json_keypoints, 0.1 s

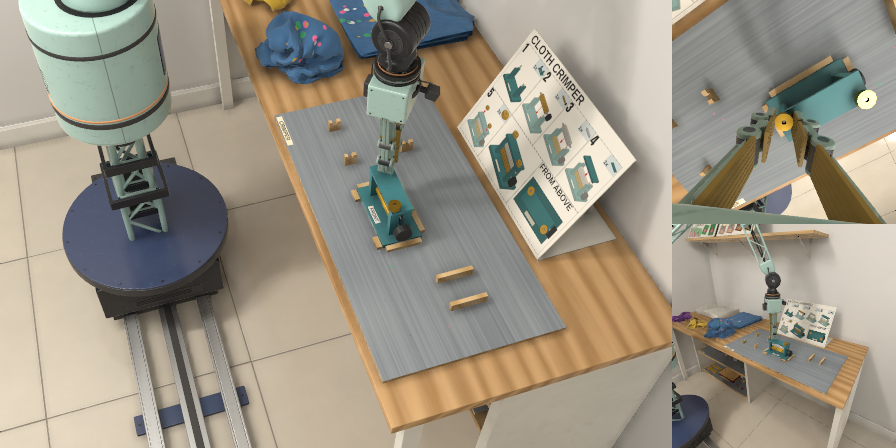R 517 -554 126, 0 0 -100, -65 -76 0, 26. Base. Camera -24 -1633 1385, 23 58 -78, 94 -35 2
{"arm": {"points": [516.4, -554.5, 246.3, 531.3, -536.9, 126.4, 501.7, -571.9, 126.3]}, "base": [0.0, 0.0, 0.000]}

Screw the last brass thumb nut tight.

{"arm": {"points": [516.5, -554.7, 247.4, 535.7, -530.8, 127.5, 497.6, -578.2, 127.3]}, "base": [0.0, -0.1, 0.000]}
